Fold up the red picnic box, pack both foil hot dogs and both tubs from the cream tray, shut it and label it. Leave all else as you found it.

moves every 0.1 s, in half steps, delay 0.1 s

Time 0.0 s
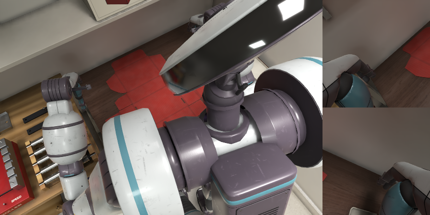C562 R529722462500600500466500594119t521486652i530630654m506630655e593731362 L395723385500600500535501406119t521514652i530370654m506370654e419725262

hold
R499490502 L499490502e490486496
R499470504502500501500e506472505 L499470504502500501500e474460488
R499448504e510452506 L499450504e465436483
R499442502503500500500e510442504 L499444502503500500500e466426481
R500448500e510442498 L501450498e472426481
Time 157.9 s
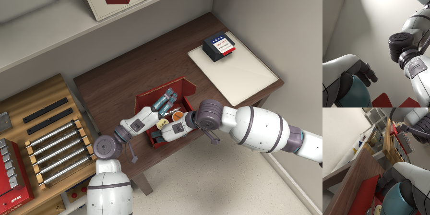C562 R496735342481591536408497461075t521510653i530606654m506606655e636690303 L491686354543534583439579499090t521498653i530387655m506387654e460706202

R506446500500504500500 L474464474472494505500t500499500i500501500
R538442512494508500500 L465456470465490505500t500497500i500502500m500501500
R573456528487510501500t500501500i500499500m500499500 L464462472464490505500t500491500i500507500m500504500
R591464539485510502500 L467468483464492505500t500498500i500503500m500503500
R594464542485510502500 L466476495464492505500t500494500i500504500m500503500
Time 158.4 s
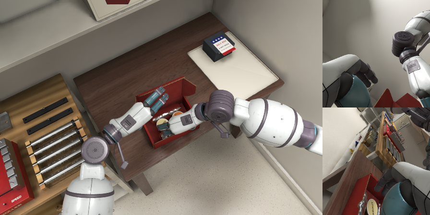C562 R506723345483593532406494467075t521510653i530605654m506606655e643685305 L483679348536557574437573474078t522490653i530393655m506391654e440695196

R590462543483510502500 L464488505462490504500t500502500i500499500
R586458544483510502500t500501500m500499500e567446504 L460494512464490503500t499500500i500501500
R580454550485510502500t500502500i500497501e557448505 L459502522464492503500t500501500m500502500
R576452558485510502500t500506500i500495501m500498500 L459510528464492505500t500499500i500502500
R567448566483510502500t500501500i500499500m500499500 L459514537463490507500t500498500m500501500
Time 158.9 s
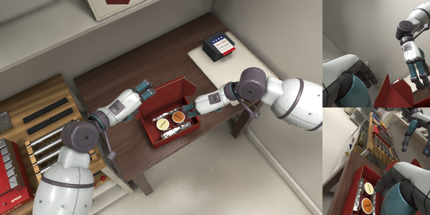C562 R529711357483596521403488477072t521512653i530603655m506605655e662671306 L472678350528580553438557446076t521490653i530394655m506393654e421678201

R560446570483510502500t500504500i500497500m500497500 L460516541463490507500t501490500i500506500m500503500
R548444575485510500500t500499500i500502500m500499500 L460520541464490505500t500498500i500503500
R533442577485510500500i500501500 L458522541464490505500t500494500i500505500m500503500
R496444576485510502500 L458520542464490505500t500486498i500510499m500507499
R460452572485510502500t500500499 L464524542465492505500t500501500i500500499m500502500
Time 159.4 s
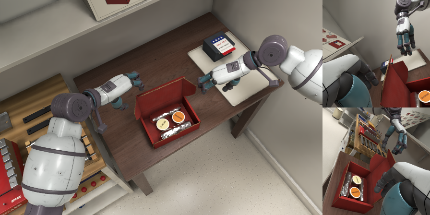C562 R542696376482598508402483488068t521514653i530602655m506602655e667660312 L461684359521595525442533425063t522482653i530400655m506397654e417667218

R428466561485510500500i500499500m500499500 L495538536478494504500i500496500
R410476550485510500500t500501500 L523552529e519506530
R404480543485510502500 L533556517e519518513
R407484537487510503500 L522550510
R424510515 L515548506
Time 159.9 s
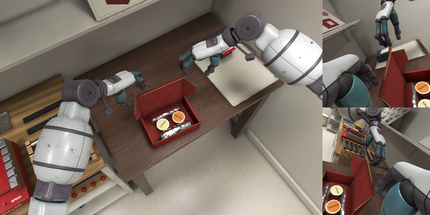C562 R521688390481598495402481499067t522515653i530602655m506602655e644664326 L462695367518598512444521420065t521485653i530399654m506399654e420664230

R444544491 L509546505
R465560482502502501500 L506530502
R480552489 L504508501
R491530495
hold
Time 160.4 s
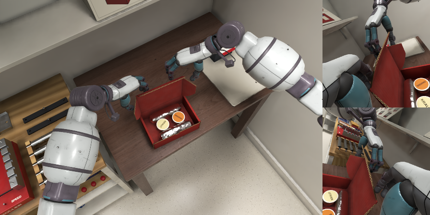C562 R510699389481598494402481502067t522515653i530602655m506602655e632670327 L464703368518598513444521420065t521485653i530399654m506399654e423668230

hold
hold
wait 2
R501500498
L500498500
hold
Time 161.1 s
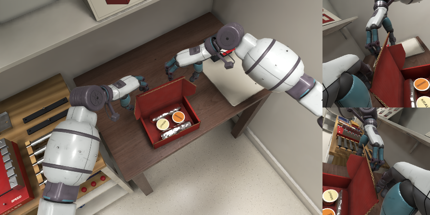C562 R510699389480598494402481502067t522515653i530602655m506602655e632670326 L464703368518597513444521420065t521485653i530399654m506399654e423668230

hold
hold
R496520499
R493536496498502499500 L501500498499498498500
R494530492492512500500 L505500497496488493500
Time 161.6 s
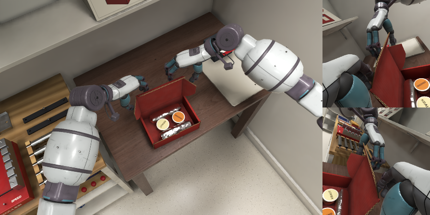C562 R509702388481598494402481502067t522515653i530602655m506602655e632671326 L464703368518597513444521420065t521485653i530399654m506399654e423668230

R496508491487524503500 L509500496492476490500
R497498489485530502500 L512498495491470487500
R495500486484532504500 L514500495493468486500
R494500482492530508500 L516502494501470488500
R497500479501526513500 L520502489510474492500
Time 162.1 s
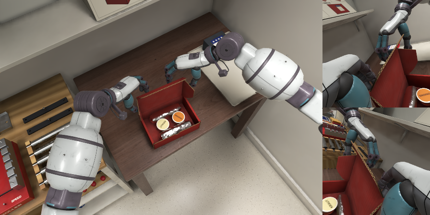C562 R508704385476596487406480527067t520514653i530602655m506602655e634674322 L467702367526596513467521408067t520486653i530399654m506399654e424671227

R504502468512516518500 L523504477520484501500
R514502462524508519500t502502500 L523504467531492508500t502499500
R519508460532504519500 L522508463534496513500
R519510462533502517500t503502500 L521512462533498515500
R516516463533500517500t503502500 L522516464533500517500t502498500
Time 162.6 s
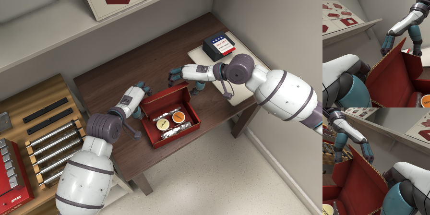C562 R510705378461592506414461532067t520514653i530602655m506602655e646680309 L472703361519591536475540412067t520486653i530399654m506399654e426680211

R516518465533500517500 L519520466535500518500t503498500
R516522465533500517500 L519520466535500518500
R517522467533500517500 L517522467533500515500
R515524467533500517500i500499500 L517526469533500515500
R513528468533500517500i500498500 L516528471533500517500t501499500
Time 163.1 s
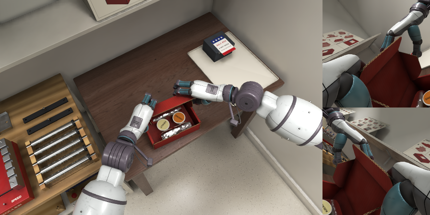C562 R514709370448579532421441517067t522515653i530602655m506602655e659684293 L476707353507578562468560427066t522485653i530399654m506399654e432690193

R510530470533500517500 L516530471533500517500
R511534474533500517500e552414560 L515532475535500518500
R514538477533500515500e535422563 L513534476535500518500
R516538479535500516500i501499500e514456539 L512538478533498517500
R512538478533500517500 L510538480533498515500t500499500
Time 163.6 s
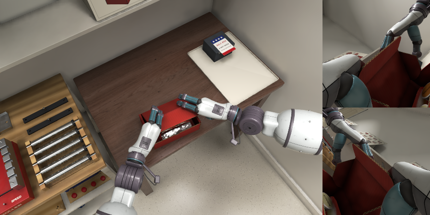C562 R517715364438558552431427498066t522515653i529602655m506602655e670671298 L479714347496557582457574447066t522485653i530399654m506399654e442698179

R510538480531500517500t500501501i501498499 L511536482531500515500
R505524489520498510500 L507522489520500510500
R502508499506498502500 L501508496505500503500
R507484512492500490500 L487482501488500499500
R517468515480500480500 L478466496472502497500
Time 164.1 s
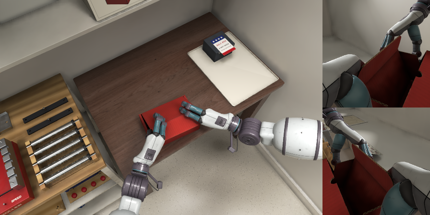C562 R518720361433543560438423486066t521515654i530601654m506602655e669671299 L480718344492542590451577460066t521485653i530399654m506399654e448701174

R531448506479498480500 L477446479470502496500
R542442489482498483500i500499501 L482442460474502495500
R551442472490498489500t500499499e557452474 L493444442t500501500
R549446463495498497500e555446480 L496448445494500500500
R529456470485494496500i499500500e538440506 L484468491485496502500
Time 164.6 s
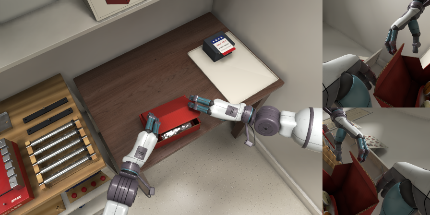C562 R528707359440561552427432495065t522515654i530600655m506602655e681660296 L476706334495559580453569445066t522485653i530399654m506399654e437693169

R502464484473488493500 L464486550472494505500
R488466499467488491500i500501500 L456496586464496505500
R487474501464490488500 L460508589462498504500
R486470492464490486500 L473510586462504504500
R487462486467492485500e486508513 L488510584464508503500
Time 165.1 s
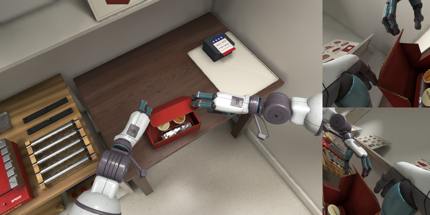C562 R529699355442576529422438506066t522515653i530601655m506602655e685647302 L467705348490579561453550427066t522485653i530399654m506399654e428687185

R483466487465496482500 L498516584465514501500
R479474492466500481500 L509526583465518499500
R471476500468502481500 L510524586469520498500
R467484501468506479500 L517532583471524494500
R465488499469508477500 L519540577473526491500
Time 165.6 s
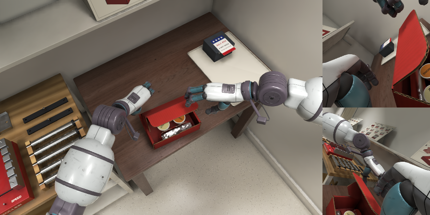C562 R524692351456590503413457522067t522514653i530601655m506602655e679652306 L469712370496594535441526423066t522485653i530399654m506399654e421671220

R463490500473510476500 L519542569478528490500
R462494502475514477500 L522558547482530489500
R462496502475516477500 L524568527487532488500
R464498505478518475500 L524578504489532487500
R462500504480520476500 L520574489491530487500
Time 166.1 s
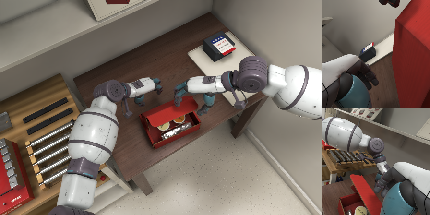C562 R515691351475595483410484540067t522514653i530601655m506602655e661662316 L475727382513598516424520439066t522485653i530399654m506399654e434666247

R462502504483524477500 L512548487496518491500
R464502503485526477500
R464502503487526478500
R464504503487528478500 L500498500499500502500
R464506503490530477500
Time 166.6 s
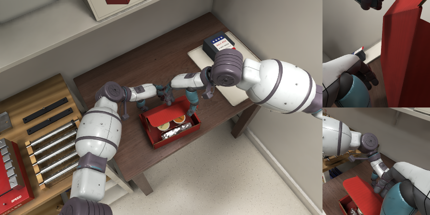C562 R506692351490595472421510561067t522514653i530601655m506602655e642667325 L477735380520597512418523447066t522485653i530399654m506399654e442669253

R464506505492530477500
R464504505495532480500
R464504503496532482500
R467504501496532482500
R468504502498530483500
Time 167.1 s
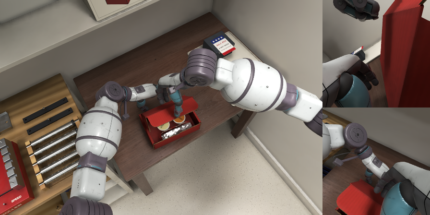C562 R497693352498594466445527579067t522514653i530601655m506602655e622670330 L477735380519597512418523447066t522485653i530399654m506399654e442668253

R479504501501520488500
R492502500
hold
hold
R497506503490500497500 L504500493
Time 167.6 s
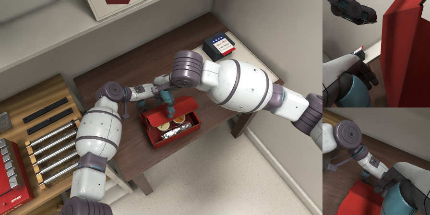C562 R493694353501594466457531585067t522514653i530601655m506602655e612671331 L478735380519597512418523447066t522485653i530399654m506399654e442668253

R490512506483502493500 L508502486500502500500
R487516509480502490500 L509502484
R490516508482500491500 L508500486
R502522494 L507500489500502500500
R510526478500500500500
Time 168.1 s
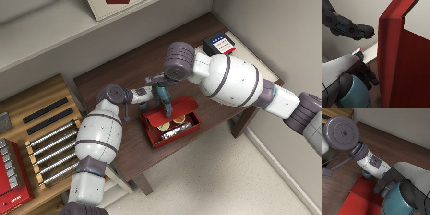C562 R492697354506588453461546580067t522514653i530601655m506602655e606671332 L479735377519597512418522448066t521485653i530399654m506399654e441670250

R516530471512502503500 L502500499t500499500
R514528471518502509500
R511524476525500513500
R509520484529500514500
R505516489533500515500t499501500 Lt501500500
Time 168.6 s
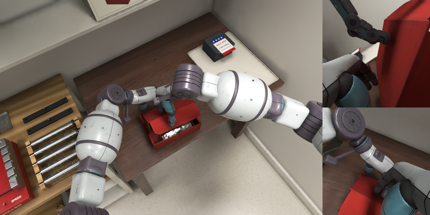C562 R495704348500594467459530586067t522514653i530601655m506601655e615676327 L480735376519597511417522448066t521485653i530399654m506399654e441670250

R504518493533500517500
R503522497533500517500
R502528501531500515500
R495534509522500512500e528510479 Lt502500501
R492540514512500507500
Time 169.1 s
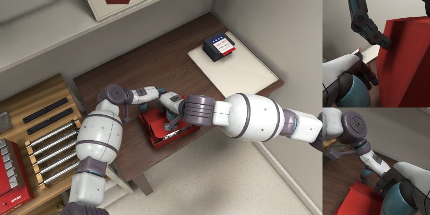C562 R495709347487599494456500590068t521513653i530601655m506601655e626680320 L480735376519597512417522448066t521485653i530399654m506399654e441670250

R490542520509500505500t500504501
R493544517509500505500 Lt502499500
R498542506518500509500t500506500
R506542491525500513500t500507500
R512542478520500510500
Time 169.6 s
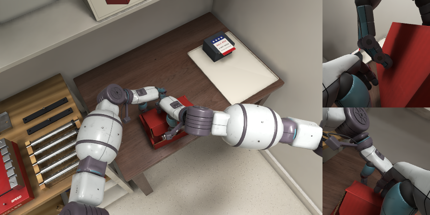C562 R493719350481598505456487589068t521513654i530601655m506602655e629683316 L479735377519597511417522449066t521485654i530399654m506399654e441670250

R513536476t500504500i500499500
R508526486t500506500i500496500m500495500
R503516495
hold
Lt501500499
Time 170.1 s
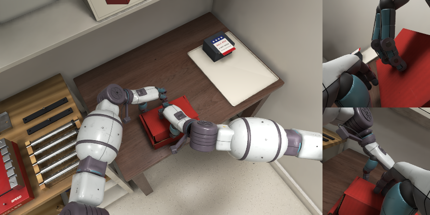C562 R495724347478597513457479588069t521514654i530599655m506607655e634686309 L480735376519597511417522449066t522485654i530399654m506399654e441670250

hold
R500506500498502499500t500505499
R505508497503502495500t500503499i500500499m500494499 Lt501501500
R508510492509504490500t500499500i500504500m500496500e494502498
R511512490511504489500t500496500i500507500m499499500
R511512490511504490500t500498500i500505500m499497500
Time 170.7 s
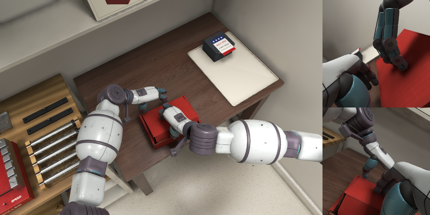C562 R496725346481597517457476587071t522513653i530601654m507607655e634687308 L480735376519597511417522448065t522484653i530399654m506399654e441670250

R509520490t500496500i500505500m499500500 Lt500501500
R506526491m499498499
R506532493499502498500 Lt499500500
R505532495
R503524497m499496500
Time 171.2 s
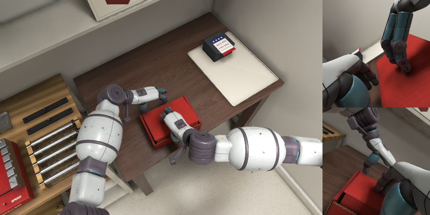C562 R498729344485596523457473586080t521509653i530608655m506611654e634689306 L480735376519597512417522448066t522485653i530399654m506399654e441670250

Rm499494501
Rm500493501
hold
Rm500495500
Rm500495500
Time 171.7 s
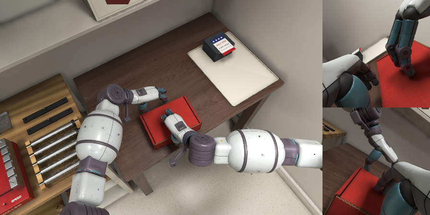C562 R498732344485596523458473586080t521508653i530608655m506609655e634690305 L480735377519597512417522448066t521485653i530399654m506399654e441670250

R501496502t500501500i500499500m500496500 L496490501
R506470508500500500500t500504500i499497500m500498500 L484452506
R512446518502502501500t500509500i499494500m500498500e513480522 L471414509t500499500i500502500m500502500
R521446530507502504500t501515499i500490500m500496499e521474522 L468394498t500496500i500503500m500501500
R529466537509502505500t500499500i500499500m500498500e532476513 L477406479498500499500t500498500i500502500m500501500
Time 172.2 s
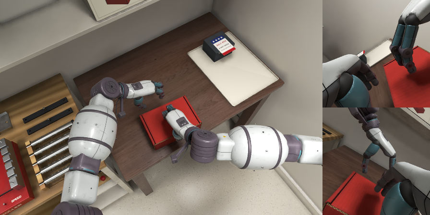C562 R500724346485596524459471586069t522515653i529603655m506605655e635688307 L475722378519597512417522448064t522484653i530400654m506400654e437666250

R535478540512502503500t500497500i501500500m500499500e535478507 L484438467496498501500
R534474544512502503500t499496500i500501500m500498500 L489462462495498503500t500491500i500506500m500504500
R532478544511502505500i500499500 L494482459495500503500t500499500i500502500m500502500
R532480544511504505500t500501500i500498500 L494486459497500503500t500497500i500504500m500504500e468492465
R532478542514502504500i500499500 L492486459497498503500t500497500i500504500m500505500
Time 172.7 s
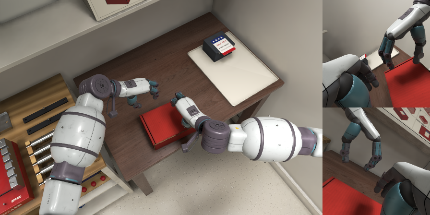C562 R508717358481592534461461584066t521515653i530601655m506601654e644681309 L472710368516598510417519447055t522479653i530404654m506402654e426662242

R534476544514502504500t500505500i500497500m500499500 L493484457497498503500t500497500i500505500m500505500
R532478542511502505500t500501500i500498500e532476504 L495486457495498503500t500497500i500505500m500505500
R532480542511504505500t500504500i500495500m500495500e530476504 L494486459495498505500t500497500i500505500m500505500
R532478544514504504500t500504500e528478503 L494486459i500505500m500505500
R532478544514502504500i500495500m500495500 L494486459497500503500t500495500i500505500m500505500
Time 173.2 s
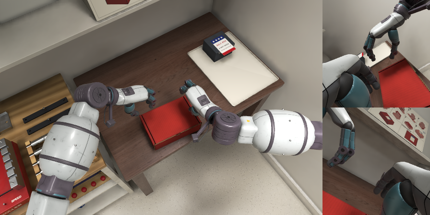C562 R517711370479587545465451580058t521519653i530597655m506598654e652675310 L470705357511599507418514444043t522475653i530412654m506411654e419660233

R532482542511502505500t500504500m500495500 L493488457495498505500t500497500i500504500m500505500
R532478542511502505500i500497500m500499500 L494484459t500495500i500505500m500505500
R534476542514502504500t500509499i500494499m500498500 L492484459497498503500i500504500m500505500
R532480542514502504500t500501500i500496500m500497500e525478500 L492488459497500503500t499495500i500505500m500505500
R532480544511504505500t500502500m500495500 L492486459497500505500i500504500m500505500
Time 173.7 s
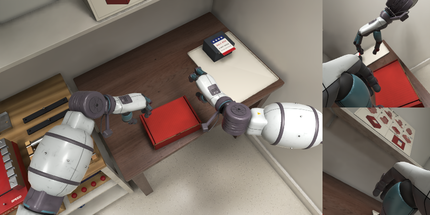C562 R525705381477581554468441574044t522527653i530589654m506593654e660670310 L468701346508600505419509443029t522469653i530419655m506419654e412658224

R528480541511504505500m501500500 L496488462495498503500t500496500
R517490523t500506499i500496499m500499500 L498494477t500496500
R506496508t500501500i500499500m500498500 L498498491498500499500t500496500
Rt500502500i500498500m500499500 L500500500t500498500i500502500m500501500
Rt500507499i500495499m500497499 Lt501491498i500507498m500503499
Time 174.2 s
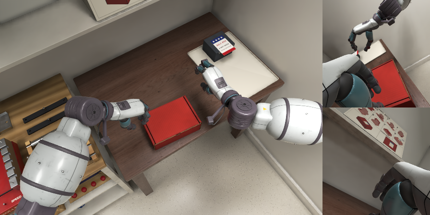C562 R530701388475577559471436571039t522529653i530587654m506589654e663667310 L467699339506600503419506442020t521463653i530423655m506423654e409656218

Rt500499500i500501500m500499500 Lt500501500i501500500m499500500
Lt500501501i500497501m500499501
Rt500493501i500507501m500499500 Li500496501
Rt500487503i498515503m500488493 Lm500499500
Rt500476503i495528502m501474473
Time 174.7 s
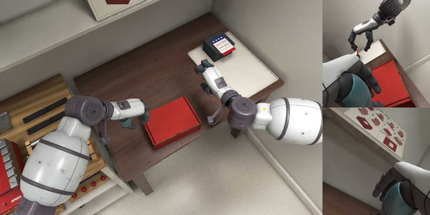C562 R530701388476577560471436571042t522527653i530590655m506587654e663667310 L467699339506600503419506442018t522462654i530423655m506423655e409656218

Rt500466499i494530499m502470452
Ri494525495m502482453
Rt500483496m501494471
Rt500492498
Rm500500496
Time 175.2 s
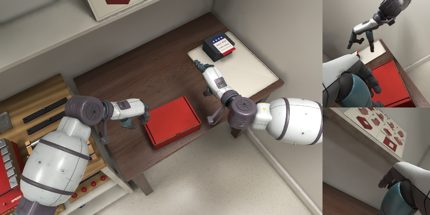C562 R530701388476577560471436571080t521489653i522625654m508554596e663667310 L467699339506600503419506442019t522462654i530423655m505423654e409656218

hold
hold
R514500516502500501500t500502501i500502500
R530500533506500502500t500501500i500499500
R539502541506502502500t500504501e523478500
R537504539506502502500t500506502i500496502m500500499
